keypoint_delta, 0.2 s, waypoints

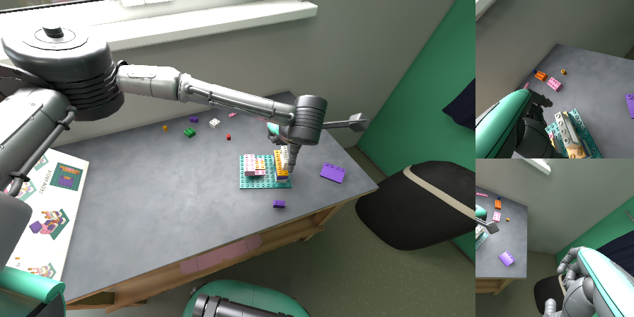R 351 151 136, 0 100 1, 21 -1 98, 28, tips 16 17 107, 16 76 108, 7 43 74, -10 40 66, -22 40 59. L 118 394 329, 2 100 0, 1 0 -100, 71, tips 15 12 123, 15 -103 124, 7 -44 74, -10 -40 66, -21 -39 59. Base. Head 12 40. Camera 506, -4 79 61, 100 5 0

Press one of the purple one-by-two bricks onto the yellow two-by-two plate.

R500500500499500496501500505t499500500i500500500m500500499r500500500l500500500 L497498488498499504501499495t500495501i500502500m500500500r500500500l500500500 B500500500
